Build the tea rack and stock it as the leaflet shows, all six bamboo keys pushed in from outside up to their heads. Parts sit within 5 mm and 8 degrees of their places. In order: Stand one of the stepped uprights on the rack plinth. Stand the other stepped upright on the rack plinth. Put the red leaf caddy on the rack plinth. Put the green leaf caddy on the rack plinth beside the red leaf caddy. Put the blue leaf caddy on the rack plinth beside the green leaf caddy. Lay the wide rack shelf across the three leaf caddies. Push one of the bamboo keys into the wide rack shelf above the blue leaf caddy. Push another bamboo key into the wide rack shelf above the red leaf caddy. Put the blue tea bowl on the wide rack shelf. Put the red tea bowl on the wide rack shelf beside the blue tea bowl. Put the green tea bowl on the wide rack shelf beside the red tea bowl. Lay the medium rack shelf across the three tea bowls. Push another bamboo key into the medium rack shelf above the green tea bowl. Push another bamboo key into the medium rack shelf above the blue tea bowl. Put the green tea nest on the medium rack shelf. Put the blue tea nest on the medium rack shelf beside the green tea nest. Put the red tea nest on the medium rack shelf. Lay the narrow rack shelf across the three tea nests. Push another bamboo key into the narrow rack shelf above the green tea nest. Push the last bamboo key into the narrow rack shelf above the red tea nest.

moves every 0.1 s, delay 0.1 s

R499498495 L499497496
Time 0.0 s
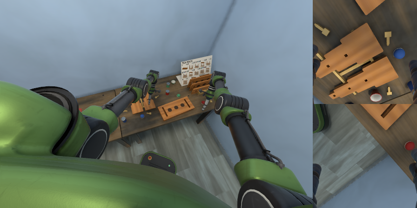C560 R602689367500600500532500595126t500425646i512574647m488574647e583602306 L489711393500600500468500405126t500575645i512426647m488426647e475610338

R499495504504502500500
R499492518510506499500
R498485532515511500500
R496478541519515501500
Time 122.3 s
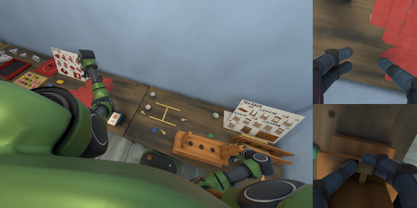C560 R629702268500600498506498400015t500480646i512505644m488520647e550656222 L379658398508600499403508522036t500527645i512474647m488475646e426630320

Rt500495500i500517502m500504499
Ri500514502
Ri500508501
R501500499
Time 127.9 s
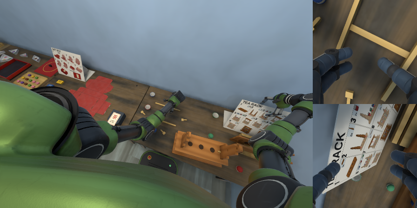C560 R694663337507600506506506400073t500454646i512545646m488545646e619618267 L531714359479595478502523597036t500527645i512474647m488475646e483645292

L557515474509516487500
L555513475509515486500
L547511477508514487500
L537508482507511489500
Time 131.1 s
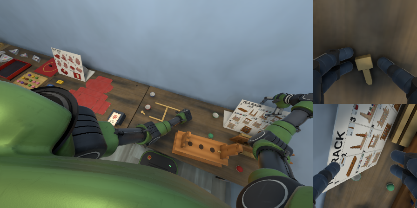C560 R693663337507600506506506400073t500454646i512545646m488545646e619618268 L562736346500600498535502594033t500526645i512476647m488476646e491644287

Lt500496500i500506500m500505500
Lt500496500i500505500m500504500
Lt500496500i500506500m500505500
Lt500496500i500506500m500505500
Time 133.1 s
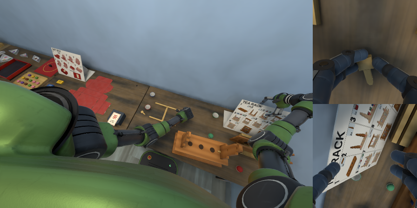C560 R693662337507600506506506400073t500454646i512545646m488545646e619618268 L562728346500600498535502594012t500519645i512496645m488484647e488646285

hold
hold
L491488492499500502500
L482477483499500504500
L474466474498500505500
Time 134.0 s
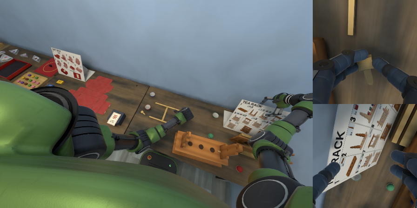C560 R693662337507600506506506400073t500454646i512545646m488545646e619618268 L552714336494600495534507594012t500519645i512496645m488484647e476652276

L466461459496502501500t500494498i500502499m500509497
L467466455497504501500
L468471451498506501500
L470479446499508501500
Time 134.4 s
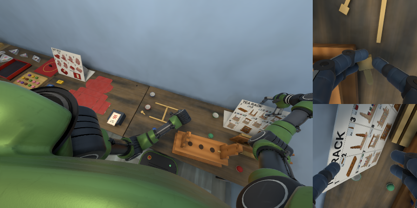C560 R693663337506600506506506400073t500454646i512545646m488545646e619618268 L541700322492599492536510593011t500519645i512496645m488484647e464655268

L474487443499510500500
L482498443501513497500
L491507448502514493500
L500516463503512493500
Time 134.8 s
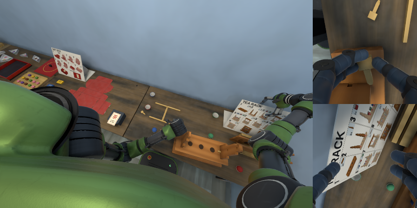C560 R693662337507600506506506400073t500454646i512545646m488545646e619618268 L533695303492599494547510588011t500519645i512496645m488484647e450656260

L506519480503507494500
L506515493
L503508498501501498500i500501500
hold
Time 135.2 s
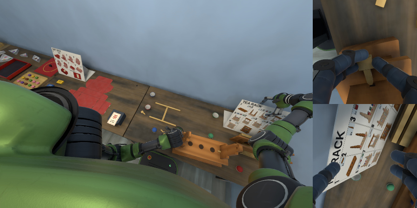C560 R693662338507600506506506400073t500454646i512545646m488545646e620618268 L534700294498600498557503582011t500519645i512496645m488484647e443655258

L499500499
hold
hold
L502501499
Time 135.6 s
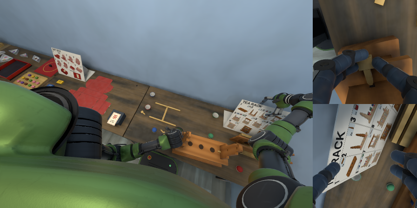C560 R693662338507600506506506400073t500454646i512545646m488545646e619618268 L534701294499600498557502582011t500519645i512496645m488484647e442655258

L505503498
L508503497
L509501497
L509500497
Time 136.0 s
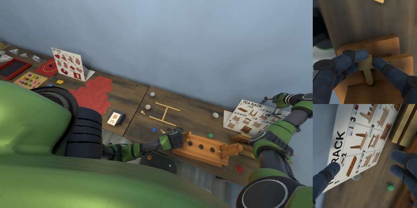C560 R693663338507600506506506400073t500454646i512545646m488545646e620618268 L536702293499600498557502582011t500519645i512496645m488484647e443655259

L508499497
hold
hold
L500500499
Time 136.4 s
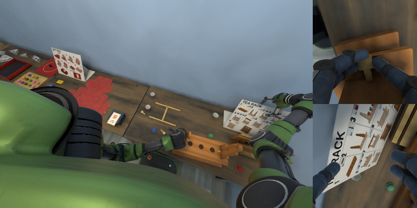C560 R693662338507600506506506400073t500454646i512545646m488545646e619618268 L539702293499600498557502582011t500519645i512496645m488484647e446656259

hold
hold
hold
hold
Lt500497499i500500501m500505498
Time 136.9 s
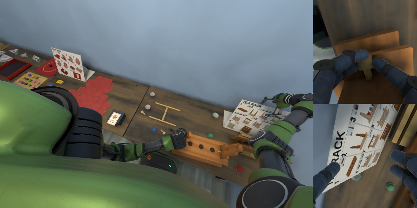C560 R693663338507600506506506400073t500454646i512545646m488545646e619618268 L540702293499600498557502582011t500519645i512496645m488484647e446656260

Lt500499500i500501500m500501500
Lt500502500i500498500m500498500
Lt500503500i500497500m500497500
Lt500504500i500495500m500496500
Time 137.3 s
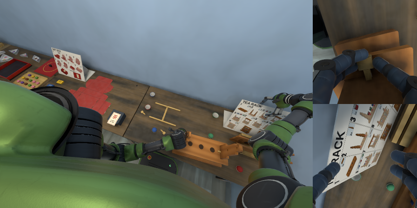C560 R693662338507600506506506400073t500454646i512545646m488545646e619618268 L540702293499600498557502582014t500520645i512496645m488482647e446656260

Lt500508500i500487500m500493499
Lt500506500i500482501m500494500
Lt500502500
Lm500498500
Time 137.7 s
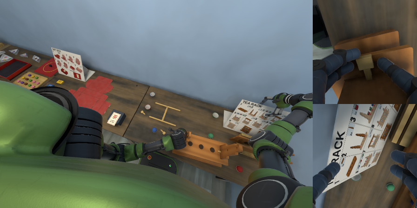C560 R693662338507600506506506400073t500454646i512545646m488545646e619618268 L540702293499600498557502582031t500527645i512482646m488476647e446656260

Li500496500
L495499501500499500500i500498500
L489499502500497500500
L486499503501494500500
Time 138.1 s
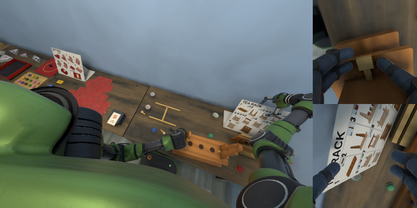C560 R693663338507600506506506400073t500454646i512545646m488545646e619618268 L539702293499600498556502583034t500526645i512476646m488475647e446656260

L488499503501491500500
L491499502501489500500
L494499502501488499500
L494499502501488499500
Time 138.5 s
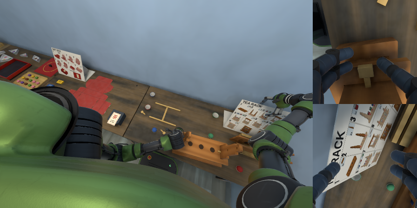C560 R693662338507600506506506400073t500454646i512545646m488545646e620618268 L535702294499600499547501588034t500526645i512475646m488475647e444655259

L494499502501488500500
L494499502500488500500
L494500502500488500500
L495500506501490499500
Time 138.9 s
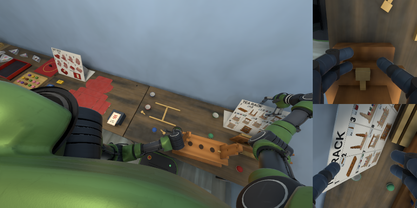C560 R693662338507600506506506400073t500454646i512545646m488545646e619618268 L534701295500600499534501594034t500526645i512475646m488475647e444656259

L499500512501494500500
L503500514500497500500
L507499511
L510499505
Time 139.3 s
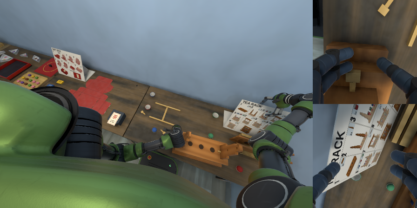C560 R693662338507600506506506400073t500454646i512545646m488545646e620618268 L534702299500600500526500596034t500526645i512475646m488475647e446656259

L512499500
L512500497
L512500496
L509499496
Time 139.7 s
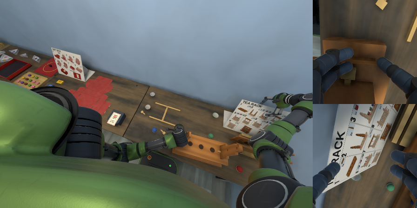C560 R693662337507600506506506400073t500454646i512545646m488545646e619618268 L538702299500600500526500596034t500526645i512475646m488475647e450656260

L505499497
hold
hold
hold
L492488502t500509500i500491500m500491500
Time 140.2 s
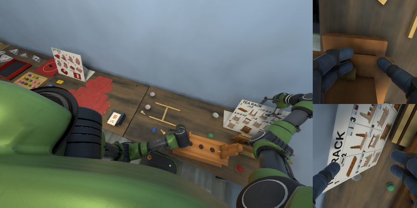C560 R693663338507600506506506400073t500454646i512545646m488545646e619618268 L540702298500600500526500596034t500526645i512475646m488475647e452656261

L485477504500498499500t500517500i500482500m500483500
L484478506496489496500t500519500i500481500m500482500
L487488507492478493500m500487500
L490498511490469490500t500506500
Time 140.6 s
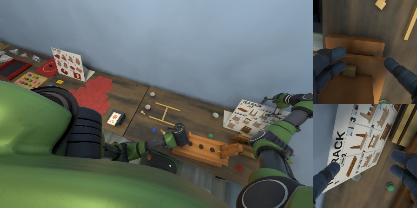C560 R693663338507600506506506400073t500454646i512545646m488545646e619618268 L537696300502600499523501597061t500540645i512461647m488461647e450656260

L491503516491464490500
L491505521492463490500
L490506525494462491500
L490507527495462491500
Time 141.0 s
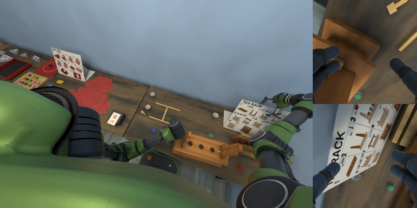C560 R693663338507600506506506400073t500454646i512545646m488545646e619618268 L534696305516598491483512598073t500546645i512455646m488455647e450656260

L489508529497462491500
L489509531498462491500
L489509532499461490500
L489510533499461490500
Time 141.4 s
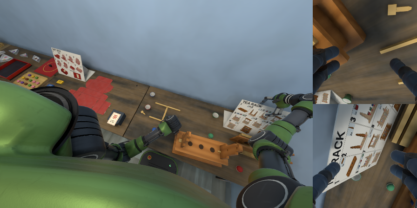C560 R693662337507600506506506400073t500454646i512545646m488545646e619618268 L531699315531595497443521579073t500546645i512455646m488455647e450656260

L489510533500462490500
L488510534500462490500
L488510534500462489500
L488510535500462488500
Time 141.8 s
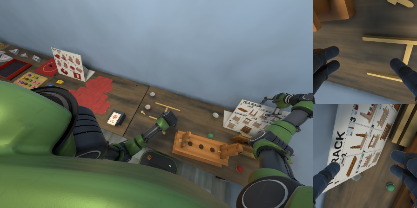C560 R693662337507600506506506400073t500454646i512545646m488545646e619618268 L528703327540591513416531545074t500546645i512455646m488455647e451656260

L488510536501462488500
L488510536501462488500
L487510536501462487500
L487510536501463487500
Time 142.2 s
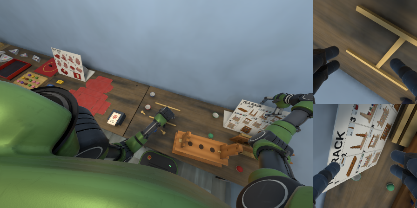C560 R693662337507600506506506400073t500454646i512545646m488545646e620618268 L524706340542584533410544504074t500546645i512455646m488455647e453656262

L487509536501463486500
L487509536501463486500
L486508535501463485500
L486508535501463485500
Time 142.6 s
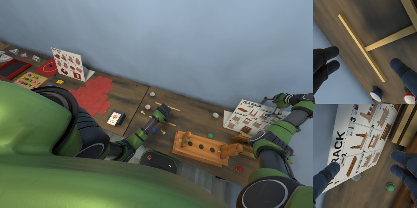C560 R693662337507600506506506400073t500454646i512545646m488545646e619618268 L520710354536577552426558466074t500546645i512455646m488455647e456656265

L486507534500464485500
L486507534500464484500
L486506534500464483500
L485506533499464483500
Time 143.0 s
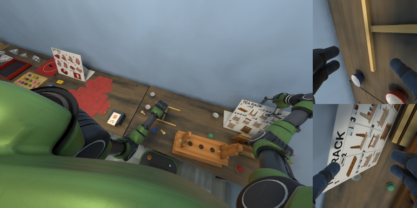C560 R693662337507600506506506400073t500454646i512545646m488545646e619618268 L515713367523571566459569440074t500546645i512455646m488455647e459655270

L485505533499464483500
L485504532498465482500
L485504532498465482500
L486503531498465481500
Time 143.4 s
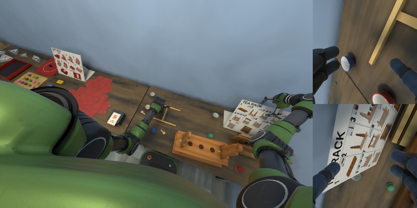C560 R693662337507600506506506400073t500454646i512545646m488545646e619618268 L510715379507569572503572431074t500546645i512455646m488455647e461654276

L486503531498465481500
L485503530498465481500
L485502530497466481500
L485502528497466480500
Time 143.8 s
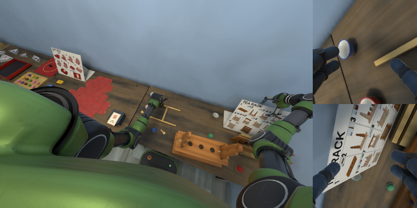C560 R693662337507600506506506400073t500454646i512545646m488545646e619618267 L504716390492571570548564441074t500546645i512455646m488455647e463652284

L484501528497467479500
L484501528497467479500
L484500528496467479500
L484500527496467479500
